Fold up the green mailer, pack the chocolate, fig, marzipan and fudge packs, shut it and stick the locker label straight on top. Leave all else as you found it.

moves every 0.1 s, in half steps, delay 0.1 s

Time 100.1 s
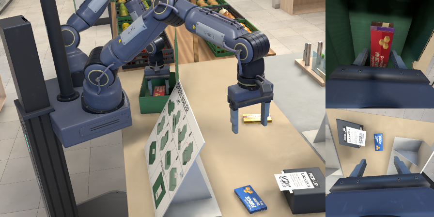C528 R550647495499600500405500470078e502573555 L479699679500600500400500504064e448571699

R503626498499502498500
R500626500e533556493
R497622499e532560494
R497618502
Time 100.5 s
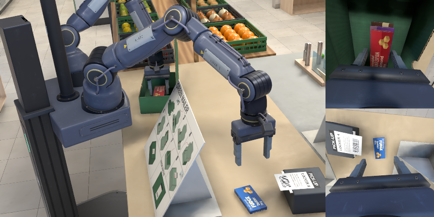C528 R550674494500600500404500471078e508584553 L479699679500600500400500504064e448571699

R497578502
R498526501
hold
hold
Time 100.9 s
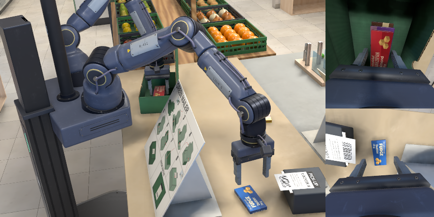C528 R550684494500600500404500471078e510590552 L479699679500600500400500504064e448571699

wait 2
L497500502
R497496502
L497500502
hold
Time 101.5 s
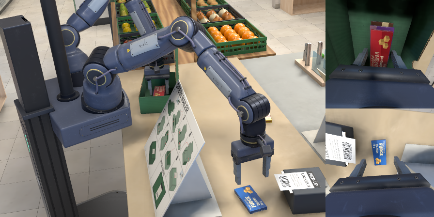C528 R550684494500600500404500470078e510589552 L479700679500600500400500504064e448571699

hold
R495534508 L498470501
R494570513500502500500 L498440501
R494584513 L498422501
R496572509 L496424500
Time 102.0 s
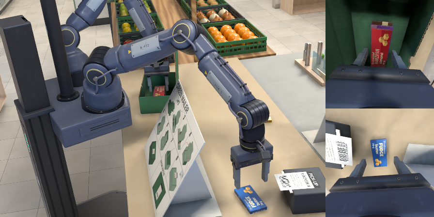C528 R550694496500600500404500471078e512595551 L479692679500600500400500504064e442565701

R498556508 L496450500
R497538502
R498522501
R498512501500500500493
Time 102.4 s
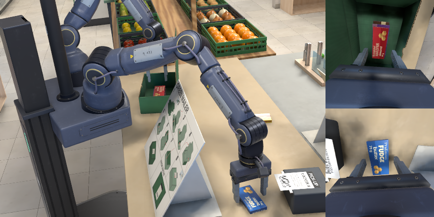C528 R549705497500600500404500471078e514601550 L479683679500600500400500504064e437562702

R498504501 L498498501
hold
R497500499499500498493
hold
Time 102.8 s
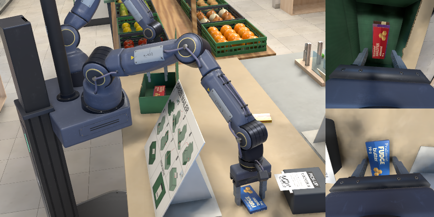C528 R550707497500600500404500471064e514602550 L479683679500600500400500504064e437562702

R498498501500500500493
hold
R498496501500500500493
R497496499
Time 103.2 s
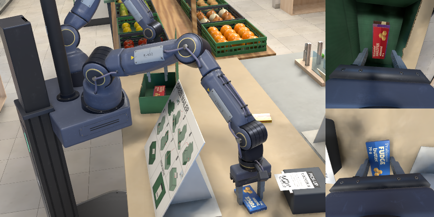C528 R550707497500600500404500471055e514602550 L479683679500600500400500504064e437562702

hold
hold
R498462504500500500493 L487466520
R497428514e494450525 L475434539
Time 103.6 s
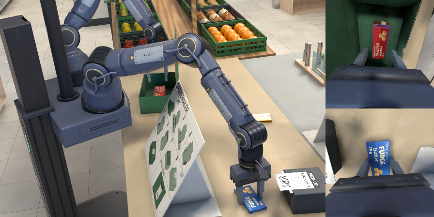C528 R550705497500600500404500471054e514600550 L478681680500600500400500504064e435560703

R494420546e494434546 L468418551
R494440580e495434563 L468420551
R494454596 L472422549
R495456600 L472420549
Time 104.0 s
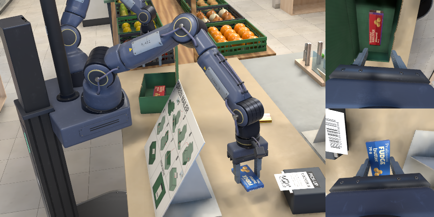C528 R549691511500600500404500471054e512585563 L472664691501600500400501504064e416552707

R491458598 L471422547
R491458598 L471422547
R490458601 L472420549
R489458602 L473424548
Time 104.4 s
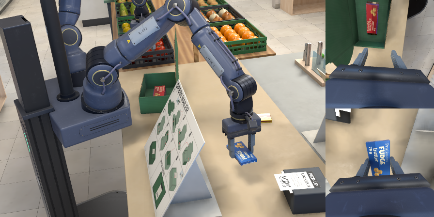C528 R548682532500600500404500472054e507573576 L467647701501600500400501504064e400547706

R483458601 L482452531
R481458597e461456565
R477458595e457460563
R476458596e450460560 L497500499
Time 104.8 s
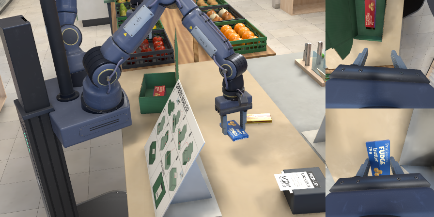C528 R544674553500600500404500471054e498563590 L465641705500600500400500504064e395545704

R471456596
R468456596
R466458595
R463460592
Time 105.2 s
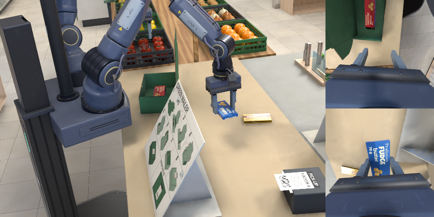C528 R538665573500600500404500471054e485555600 L464641705500600500400500504064e395545704

R461458591
R458458591
R455458590e429478541
R451458588e426482540
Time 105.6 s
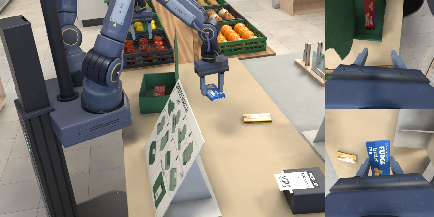C528 R529656593500600500404500472054e470549608 L464641705500600500400500504064e395545704

R449460587
R448460585
R447460581
R447460581
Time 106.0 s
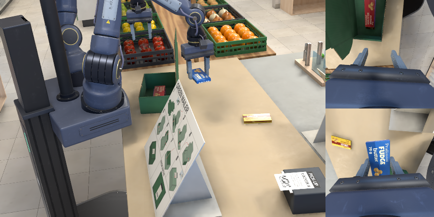C528 R518648611500600500404500472054e453545614 L464641705500600500400500504064e395545704

R445460582
R449462577
R469476548
R487490517
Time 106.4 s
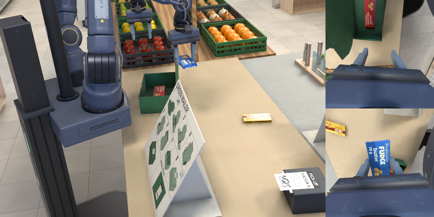C528 R509641626500600499404500471054e440545617 L464641705500600500400500504064e395545704

hold
hold
hold
hold
hold
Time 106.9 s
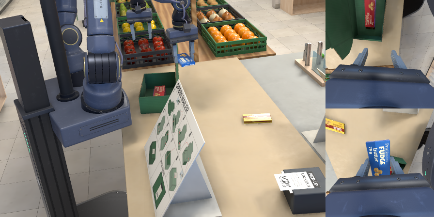C528 R509641627500600500404500471054e440545617 L464641705500600500400500504064e395545704

R500500496
L500498496
hold
hold
hold
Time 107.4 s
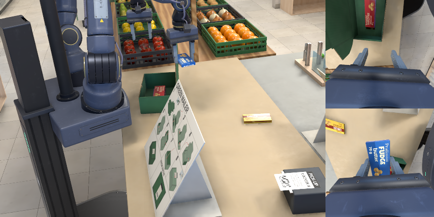C528 R509641626500600500404500471054e440545617 L465641705500600500400500504064e395545704

B499502498
B496509491
B492519481
B487530471
B483539463
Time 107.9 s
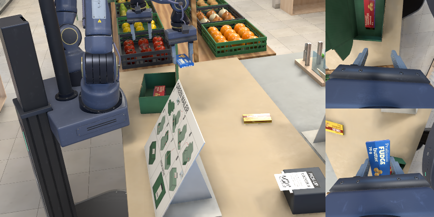C528 R505641625500600500403500475054e434545619 L464641705500600500400500508064e393545709

B480547454
B478554447
B477559442
L498500504 B476561441
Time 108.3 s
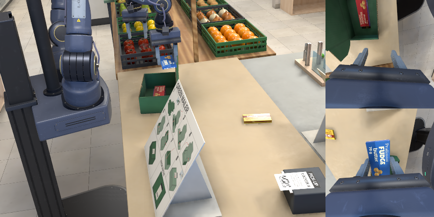C528 R487641625500600500401500489054e416545629 L458641710500600500402500522064e389545724

B475565437
B475565437
B476562440
B476559443
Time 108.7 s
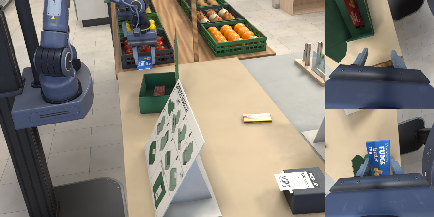C528 R466641628500600500400500507054e396545645 L452641717500600500408500539064e387545744

B478552449
R500500496 B481546454
B484538462
B488529472
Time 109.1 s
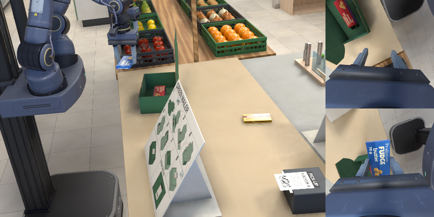C528 R449641633500600500402500521054e384545659 L448641724500600500415500552064e388545758

B492519481
B496508492
hold
hold
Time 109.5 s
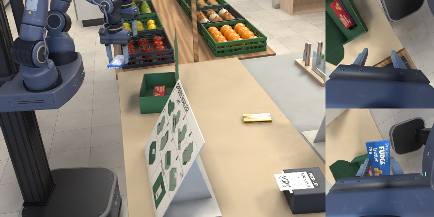C528 R444641636500600500403500526054e381545663 L448641726500600500417500556064e388545761

hold
hold
hold
hold
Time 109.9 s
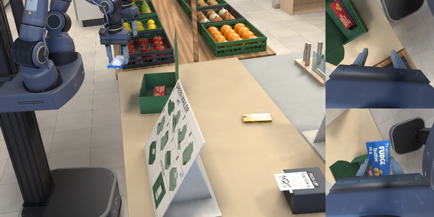C528 R444641635500600500403500526054e381545663 L448641725500600500417500556064e388545761

hold
R497500499 L497500499
R497508499e500510500 L497508499e502510499
R497522499e500524500 L497522499e502524499
R499534498e500538500 L499534498e500538500
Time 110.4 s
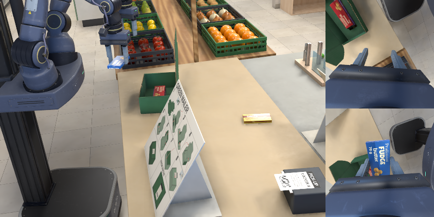C528 R444642635500600500403500526054e381547663 L448642725500600500417500556064e388548761

R499544498e503544501 L499544498e503544501
R497552499e507546500 L497554499e507546500
R497548499e506544501 L497548499e504544500
R497546499e503544501 L497546499e503544501
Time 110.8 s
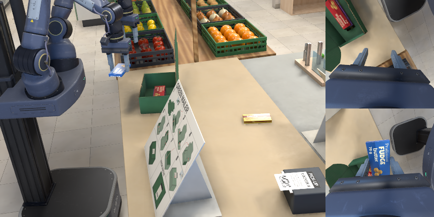C528 R444653635500600500403500526054e382557663 L447653725500600500417500556064e389557761

R499542498e502544499 L499542498e502544499
R497540499e502542499 L497542499e502542499
R497538499e500542500 L497538499e500542500
R497538499e500542500 L498538501e500542500
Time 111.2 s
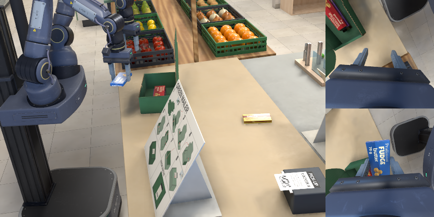C528 R444662635500600500403500526054e382566663 L447662725500600500417500556064e389566761

R499538498e500542500 L500538500e500542500
R499540498e500544500 L499540498e502544499
R499540498e500544500 L499540498e500544500
R498544501e500544500 L497544499e503544501
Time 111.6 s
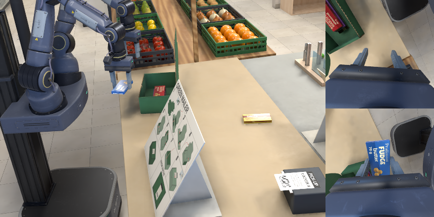C528 R444671635500600500403500526054e382575663 L448671725500600500417500556064e389575761

R498542501e503544501 L497544499e503544501
R497540499e501542502 L497540499e500542500
R497534499e497542499 L497534499e497542499
R497526499e494538499 L497524499e493538500
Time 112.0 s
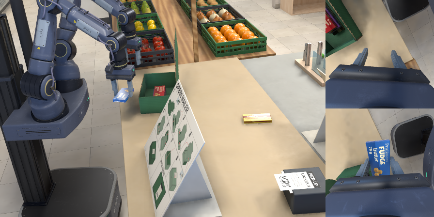C528 R444680635500600500403500526054e382584663 L447680725500600500417500556064e389584761

R499512498e496522498 L499512498e496522500
hold
hold
hold
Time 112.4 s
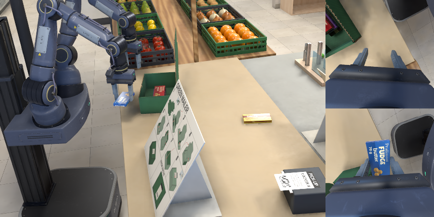C528 R444682635500600500403500526054e381587663 L448682725500600500417500556064e388587761

hold
R524484534500496500500
R553468568500490500500
R565464584500488500500
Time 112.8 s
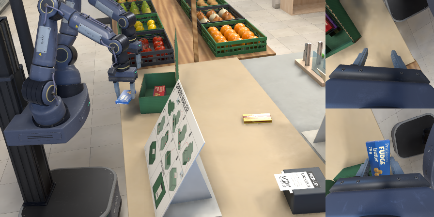C528 R450679642500600500403500522054e382588666 L448682725500600500417500556064e388587761

R564470582502488499500
R564474582502488499500
R568480585502488499500 L497498499
R569488586500486500500
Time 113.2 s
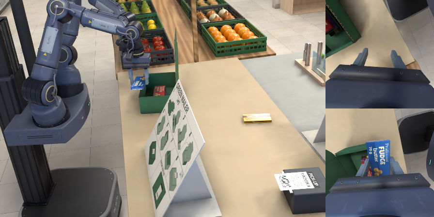C528 R464674660500600500401500514054e390594671 L448682725500600500417500556064e388587761

R568498585500486500500e552546533
R561522577502488499500
R551548565502492499500
R531576537501496497500
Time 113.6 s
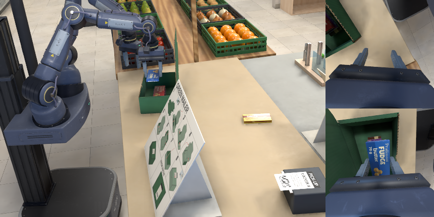C528 R477678677499600499400499505054e401604678 L448682726500600500417500556064e388587761

R512594516
R500580500
R498556497502500499515
R498528497
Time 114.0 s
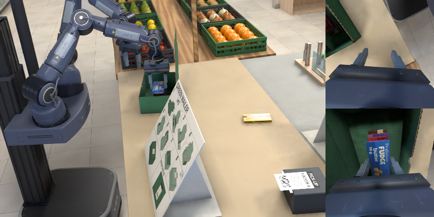C528 R479695679500600500400500504054e405610681 L447682726500600500417500556064e388587761

R498510497
hold
hold
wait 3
R499458498 L541482505494488502493
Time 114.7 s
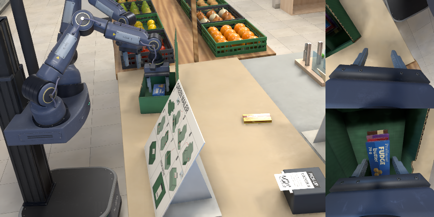C528 R479696679500600500400500504069e405610681 L448682726500600500417500556064e388587761

R498422494500496500493e484478489 L584464509486476504500
R500422474500476496500 L602458511484470505500
R497444450500454493500 L602458511484470505500
R498460433499442491500 L601458510484470505500
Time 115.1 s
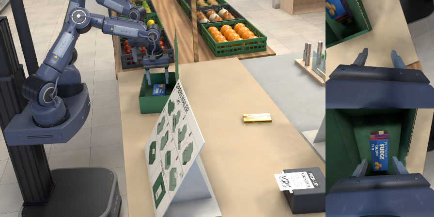C528 R479683676502600500400502493066e401603676 L464676728498600490409502541059e399591761

R497470428499436491493 L601458510484470505493
R497476431498436489500 L600458512484472505500
R497474431500436488493 L603458513483470504493
R499474434498436489500 L602458511483470504500
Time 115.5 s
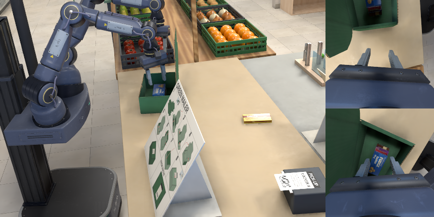C528 R479677661509600502414509449049e398594663 L486667730496597478402501520044e414600760

R501476438499438491493e496476441 L595460508486472504497
R501478442499438491500 L563472505491482501500
R502480444499438491500 L522490500
R503478446500436488500
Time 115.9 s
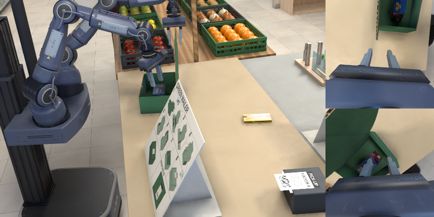C528 R480672649514599507447514416041e397589649 L503661733499595469400500504040e425610756

R507480451500434488500 L499498498500500500500
R510480456498434489500 L499498498
R513480456498434489500
R513482461501434490500
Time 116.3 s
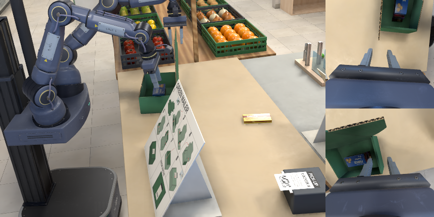C528 R482668639516598514493515401041e397587636 L503661732498595469400500504040e425610756

R514484465501434490500e520510461
R516486469498436489500e524514471
R519486474498434489500e527516471
R521486477500434488500e531520471
